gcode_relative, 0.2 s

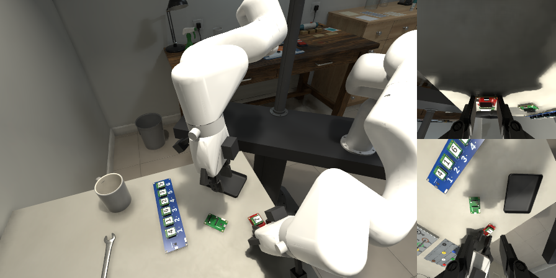R 552 -89 163, 2 17 -99, -99 12 1, 43. L 579 37 29, -42 -39 -82, 68 -73 0, 34. Camera 880 31 586, -70 -30 -65, -35 94 -7

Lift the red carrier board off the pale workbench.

T2 G91 G1 X-0.2 Y0.0 Z12.0 A0.0 B0.0 C0.0 S0.0
